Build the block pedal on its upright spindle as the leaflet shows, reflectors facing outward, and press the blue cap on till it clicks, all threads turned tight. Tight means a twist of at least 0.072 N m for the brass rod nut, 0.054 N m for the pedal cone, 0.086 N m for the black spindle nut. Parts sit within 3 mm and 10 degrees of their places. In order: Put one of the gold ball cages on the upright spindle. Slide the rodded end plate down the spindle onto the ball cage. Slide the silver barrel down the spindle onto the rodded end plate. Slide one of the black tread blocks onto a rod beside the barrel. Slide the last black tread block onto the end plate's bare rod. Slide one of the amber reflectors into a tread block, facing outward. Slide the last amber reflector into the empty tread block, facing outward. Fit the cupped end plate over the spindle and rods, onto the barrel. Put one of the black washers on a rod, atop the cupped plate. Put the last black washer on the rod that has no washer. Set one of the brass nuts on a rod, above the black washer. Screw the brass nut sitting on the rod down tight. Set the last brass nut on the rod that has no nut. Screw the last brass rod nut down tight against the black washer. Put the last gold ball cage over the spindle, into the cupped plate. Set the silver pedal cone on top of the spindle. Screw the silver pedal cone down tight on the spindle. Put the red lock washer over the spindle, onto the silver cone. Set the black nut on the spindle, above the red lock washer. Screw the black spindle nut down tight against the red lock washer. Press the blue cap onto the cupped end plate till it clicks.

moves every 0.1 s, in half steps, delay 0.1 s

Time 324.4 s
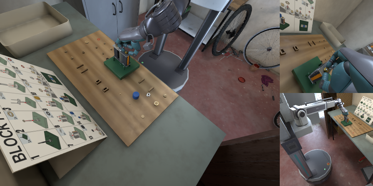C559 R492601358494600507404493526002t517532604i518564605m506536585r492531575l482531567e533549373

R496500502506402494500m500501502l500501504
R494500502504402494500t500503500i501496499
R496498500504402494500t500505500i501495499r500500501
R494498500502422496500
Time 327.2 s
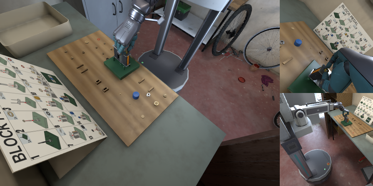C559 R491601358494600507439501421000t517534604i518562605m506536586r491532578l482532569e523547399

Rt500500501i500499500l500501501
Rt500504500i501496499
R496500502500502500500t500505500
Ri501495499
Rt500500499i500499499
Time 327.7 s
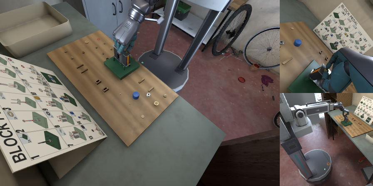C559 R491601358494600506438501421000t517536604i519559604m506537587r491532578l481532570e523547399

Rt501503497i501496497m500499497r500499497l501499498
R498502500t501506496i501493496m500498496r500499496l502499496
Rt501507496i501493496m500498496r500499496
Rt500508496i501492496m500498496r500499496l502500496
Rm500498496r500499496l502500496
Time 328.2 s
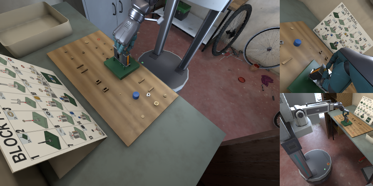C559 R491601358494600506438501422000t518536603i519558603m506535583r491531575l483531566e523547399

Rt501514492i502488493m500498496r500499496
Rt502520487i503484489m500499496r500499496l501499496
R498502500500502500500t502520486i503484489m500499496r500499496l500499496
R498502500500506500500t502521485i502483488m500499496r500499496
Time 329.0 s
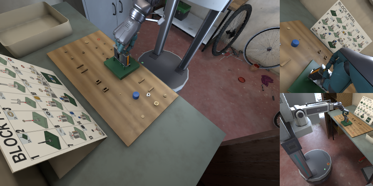C559 R491601358494600506430501428000t517537604i520557603m507532573r492529567l483531558e525547397

R500504502496572504500m500501498r500500497
R500504500496564506500
R500504500498556504500
R500504500500554504500
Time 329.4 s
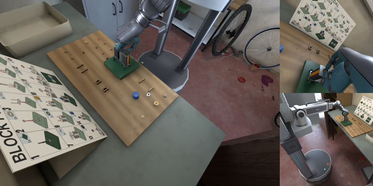C559 R492601359494600505405496468000t517537604i519557603m507533571r492529565l483531557e532548388

R500504500500552504500
R500504500498552504500
R498504502498554502500
R500504500498554502500t504521484m500500499r500500498
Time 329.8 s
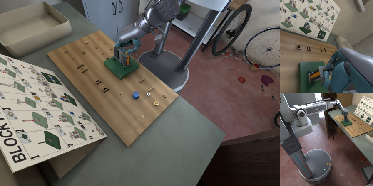C559 R492601359494600506400494505000t517537604i519557603m507533571r492529565l483531557e533548379

R500504500498554504500
R500504500498552504500
R498504500500540502500
hold
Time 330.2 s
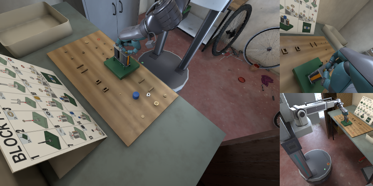C559 R492601358494600506409492541000t517537604i519557604m507533570r492529565l483531557e532549369

R498504502502506498500
hold
R498504502500502500500
hold
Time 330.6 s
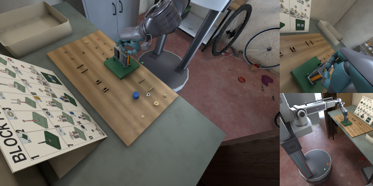C559 R492601358494600507411492546000t517537604i519557604m507533570r492528565l483531557e532549368

Rt504520485i503483488
Rt502511493i501491495r500500499
Rt500499500i499500500r500501500l501500500
Ri500501500r499500500l500500499
Rt500499500r500500499l499500500
R498502500t500499500i500502501r500500499l500500501
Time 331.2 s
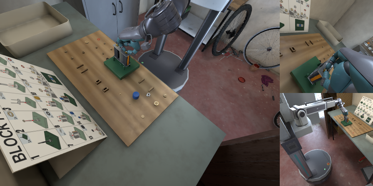C559 R492601359494600506412492546000t517536604i519558603m507533570r492529565l483531556e532549368

Rt500498500i500503501l500500501
Rt500495501i500505502
hold
Rt500498500i500503501
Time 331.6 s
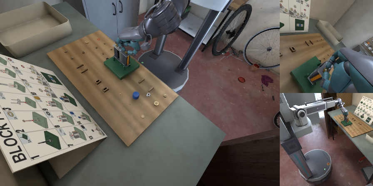C559 R492601359494600506412492546000t517533605i519561604m507533570r492529565l483531557e532549368

hold
Rt500501499i499502500
R498502502502470498500
R496502502504422494500
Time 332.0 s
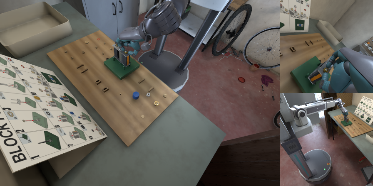C559 R492601358494600507408492539001t517532604i519564605m507533570r492529564l483531557e532549370

R496500502505390492500i499500500m500500505r500500503l501500504
R496498502505380492500i500499500m500501510r499501507l500500505
R494498502504382494500m500502511r499501505l500501510
R492498499504388494500m500502506r499500503
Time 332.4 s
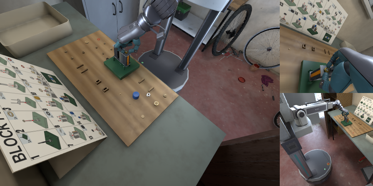C559 R492601359495600507409498459001t517532604i518563605m507533578r492529570l482530562e530547391

R492498499504394494500t501501500i500499500m500503505r500501503l500501504
R494498498502398494500m500501503r500501503l500501502
R492498497502398494500m500501503r500501503l500501502
R492500497505392492500m500501503r500501503l500501502
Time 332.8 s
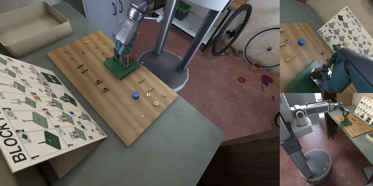C559 R491601358494600508462505408001t518533604i518563605m507535583r492531574l482532566e517546400

R494500496505390490500r500501503l500501502
R496498496501424492500m499501503l500501502
R496498498498468496500r499500502l500500503
hold
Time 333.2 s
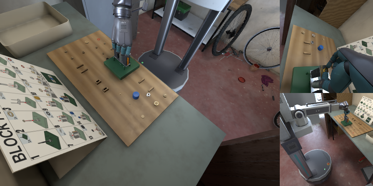C559 R491601358494600506515507401001t518534604i518563605m506536586r492531577l482532569e503546399

Rm500500501
Rt500501500i500498500
Rt500505500i501495499
R500502500502500500500
Ri501495499
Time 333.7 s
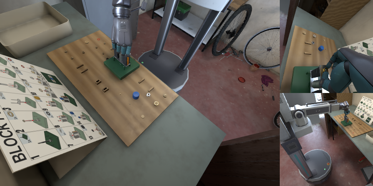C559 R491601358494600506515507401000t518536604i519560605m506536587r491531578l481532570e503546399

Rt500499499i500498499
Rt500502497i500495497m500499497r501499497l501500498
Rt501506496i501493495m500498496r501499496l502499496
Rt501507496m500498496
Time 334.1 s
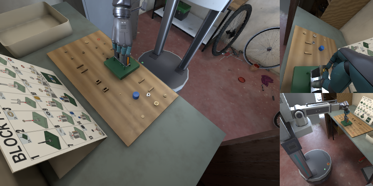C559 R491601358494600507516508401000t518536603i519558604m506535585r492531576l482532568e503546399

Rt501508497i502492496m500498496r500499496l502500496
Rt501510495i502492496m500498496r500499496l502500496
Rt500507497i500496499m500498496r500499496l501499496
R498504500t499504498i499498500m500499497r500499496l500500498
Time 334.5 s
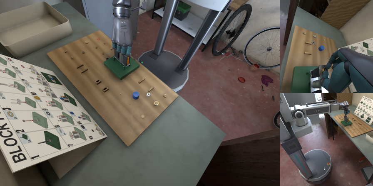C559 R491601358494600507515507401000t518537604i520557603m506533580r492529572l484531563e503545399

R498504500500502500500m500501499r500500498l499500501
R498504500500506500500m500502501r500501500l500501503
R498504500500512500500l500501504
R498504500498520500500
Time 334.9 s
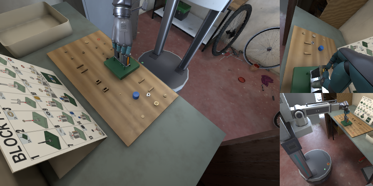C559 R491601358494600507511507401000t517537604i519557603m506534580r492530572l483531564e504545399

R498504502498544502500t501504497m500500502r499500501
R498504504498568506500
R500504504496570506500
R500504502496560506500
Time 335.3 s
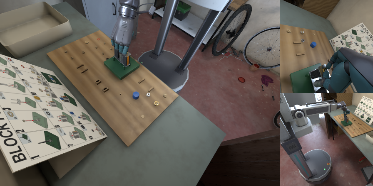C559 R491601358495600507472505404000t517537604i519558603m506534581r491530574l483532565e514546401

R500504500498556504500
R500506500498554504500t502505496i500496499m500500499r500500498
R500506500498552504500
R500506500498552504500t503507496i501495499l501500500
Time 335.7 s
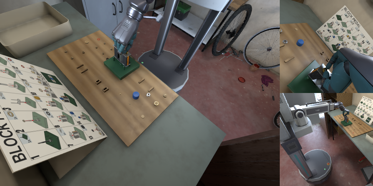C559 R491600359495600507437502422000t516537604i519558603m506534581r491530573l482532565e522546399

R500506500498552504500
R502506498498552504500t503508495i501495498m500500498r500500497l501500499
R502506498498552504500
R500506498498554504500t503509494i501494497r500500497
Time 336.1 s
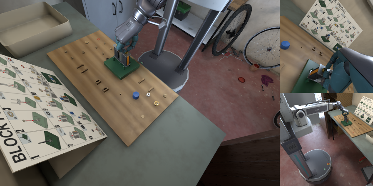C559 R491600359495600506413498451000t517538603i519558603m506534579r492530572l483531564e529547393

R500506498500554504500
R500506498500554504500t503510494i501492497m500499498r500499497l501500499
R500506498498552504500
R500506498498552504500t503511493i501490496r500500497
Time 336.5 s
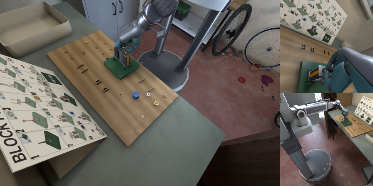C559 R492600359494600506401495488000t516538603i519558603m507533578r492530571l483531563e533548384

R500506500498552502500
R500508500498552502500t504513492i502489495m500500498r500500497l501500499
R500508500498554502500
R498508498500552502500t504514490i502488493m500500498r500500497
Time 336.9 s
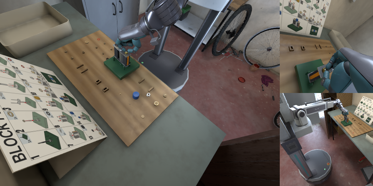C559 R492600359494600506404493526000t516538604i519558603m507533576r492530569l483531561e533548375

R498508498500536502500
R498508498500520500500t504515489i502487492m500500498r500500497l501500499
R496508498500510500500
R496508498500506498500t504517488i501485491r499500497
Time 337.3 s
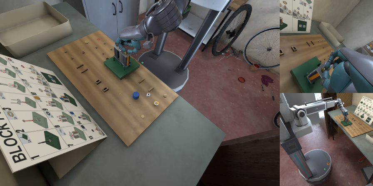C559 R493600359494600506410492543000t516538604i520558604m507533574r492529567l483531560e532549369

R496508500500506498500
R496506498500506500500t505517487m500499499r499500497
R496506498500506500500t505518487i503485490m500499498l500500499
hold
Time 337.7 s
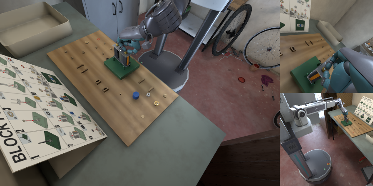C559 R493600359494600506412492546000t516538603i519558604m507533573r492529566l483531559e532549368

Rt506519486i504484489m500500498r500500497
hold
Rt505516488i503486491l501500500
Rt501507496i501495497r499500500
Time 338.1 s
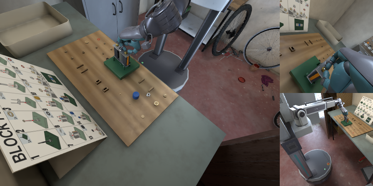C559 R493600359494600506412492547000t517538603i519557603m507533571r492529565l482531558e532549368

Rt499500500i500501500m500500501r500500501l500500501
R494504496t499499500
Rt500498501i500502501
Rt501498500i500502501
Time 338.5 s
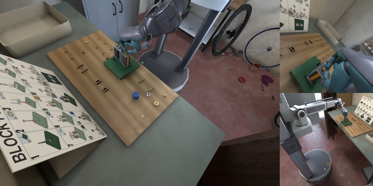C559 R493601359494600506412492547000t516537604i519558603m507533572r492529566l482531558e532549368

Rt501496501i500504501
Rt501496500i500505502
Rt500497500i500505502
Rt500500499
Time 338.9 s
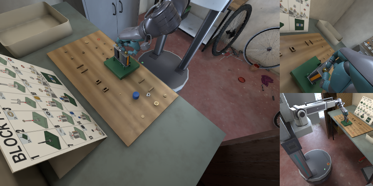C559 R492601358494600507412492547000t517533604i519562604m507533572r492529566l482531558e531549368

hold
R498500502500494500500i499502501
R496502502502460496500
R494504502504422494500
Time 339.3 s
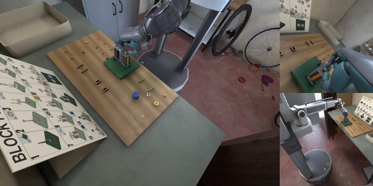C559 R492601358494600507407492536000t517534603i519564605m507533572r492529566l482531558e532549371

R494502502504400494500i500500499m500500503r500500502l500500502
R494500500504394494500i500499499
R494500500504392494500m500501507r499501506l501500505
R494500500504394494500m500502509r499501506l500500504
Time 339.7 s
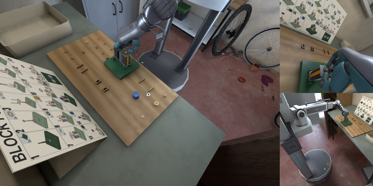C559 R492601358495600508407498463000t517534603i519564605m507533575r492529568l482531561e531548389

R494498500502394494500t501499501i500499500m500503509r499501506l501500506
R494498500502398494500m500502507r500501506l500500505
R494498500500430496500m500501503r500501503l500500505
R494498498m499501503r500501503
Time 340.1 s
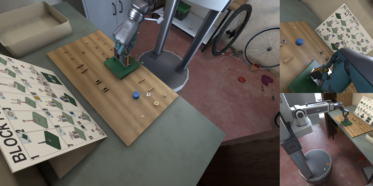C559 R491601358494600507450503414001t518533604i519563605m507535585r491530576l482531567e520546400

Rl500501502
Rl500501502
Rt500501500i500499500m500501501l500502502
R498500502500498500500t500505500i500496499l500501502
Ri501495499
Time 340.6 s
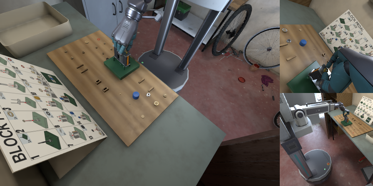C559 R491601358494600506452502412001t518533604i519562605m506536586r491531578l482532570e519546401

hold
R498500500500500498500t500499499i500499499
Rt500502498i500497498m500499498r500500498l501500499
Rt501505496i501494496m500498496r500499496l501499496
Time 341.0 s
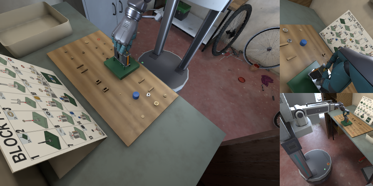C559 R491601358495600506453503412000t518535604i519560604m506536587r491531578l482532570e518546401

Rt501507496i502493496m500498496l502499496
Rt501507496i502492496m500498496r500499496l502499496
Rt500507497m500498496r500499496l502500496
Rt500506497i500496499m501499496r500499496l501499496
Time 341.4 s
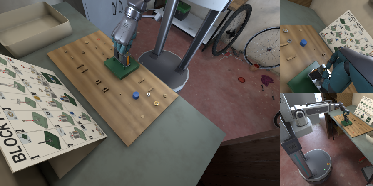C559 R491601358495600506452503412000t519537603i520557602m506534582r491530574l483531565e518546401

Rt500507497m501499496r500499496l500500497
Rt500507496i500495498r500499496l500500499
Rt500509495i500493497m500500498r500500497l500501501
Ri501492496
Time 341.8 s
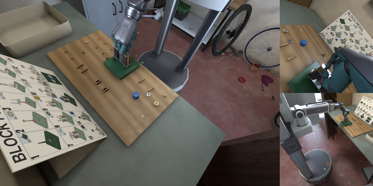C559 R491601358495600506453503412000t518537604i519557603m507533578r492529570l483531562e518546401

Rt501510494
R498504500
Rt502511493i502491495r500500498
Rt502512493i502490495l501500500
Rt501513492i501489494m500500499r500500497
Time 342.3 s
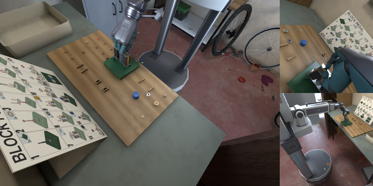C559 R491601358495600506452503412000t519537604i522557603m507533577r492529570l483531562e518546401

hold
Rt501515490i497489493
hold
R498506502502502500500t504516489i500488492m500500498r500500497l501500500
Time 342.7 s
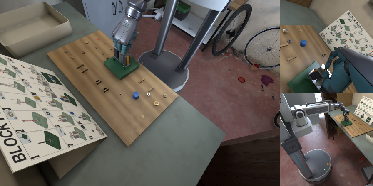C559 R491600358495600506452502412000t516537604i520557603m507533576r492529569l483531561e519546401

R496506502500508500500
R496506502500514502500t505517488i503487492r500500497l500500499
R498506502500518502500
R498506502500518502500t505518486i503486491m500499499r500500497
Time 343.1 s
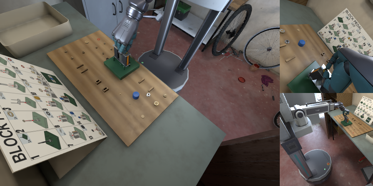C559 R491600358494600506445502416000t516537604i519557603m507533574r492529568l483531560e521546400

R498506500498518500500
R498506500498518500500t505520485i503485490m500500498r500500497l501500499
R496506502500518500500
R498506502500518502500t506521484i503484489m500500498r499500497
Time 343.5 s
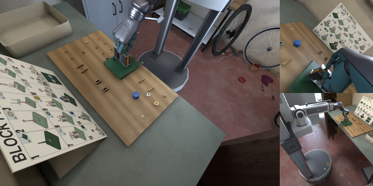C559 R491600358495600506435501424000t516537604i520557603m507533573r492529566l483531558e523546399

R498506502500518502500
R498506502500518500500
R498506502500520500500
R498506502500520502500t506522483i503483489m500500498r500500497l500500499
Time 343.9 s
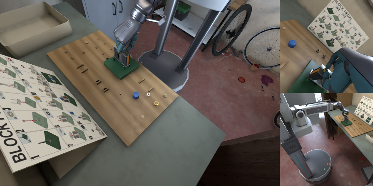C559 R491600358494600506426500433000t516537604i520557603m507533572r492529565l483531558e526546397

R498506500500518502500
R498506500500518500500
R498500500500498500500
hold
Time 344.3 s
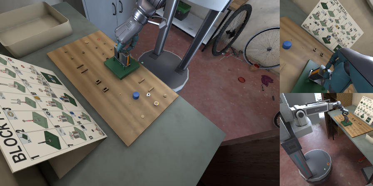C559 R491600358494600506421499438000t516538605i520557604m507533570r492529564l482531556e527546396

hold
R498502500
hold
Rt505518488i502487492r500500499
Rt502506496i501495497r500500499
R498500500t500499500i500501500r499500500
Rr499500500
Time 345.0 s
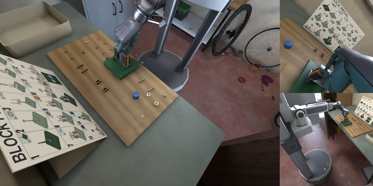C559 R491600358494600506423499437000t516538605i520557604m507533570r492529563l482531556e527546396

Rt500498500r500501500
Ri500502500r501500500
R498500500t500496501i500504501
Rt500497500i499505501r500500499
